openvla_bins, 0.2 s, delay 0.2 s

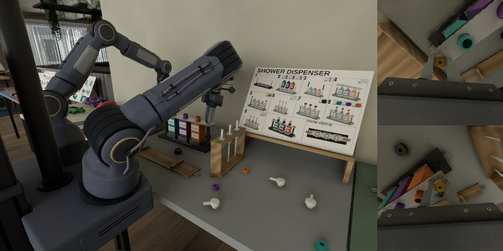R 91 -28 929, -15 95 28, 35 32 -88, 24. L -125 -82 1095, 2 94 35, 10 34 -93, 25. Base. Camera 444, -2 -94 -35

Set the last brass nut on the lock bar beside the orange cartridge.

128 128 128 128 128 128 88 128 128 128 128 128 128 33 128 128 128
